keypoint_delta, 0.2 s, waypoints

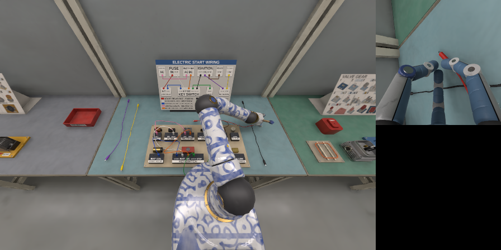R 517 715 544, 67 62 40, -54 78 -31, 8, tips 0 -8 146, 12 7 147, -12 7 146. Base. Head 0 55. Camera 769, 0 82 57, 100 0 0

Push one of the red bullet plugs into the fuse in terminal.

R502513500497502499503495502i500500499m500500500 B500500500
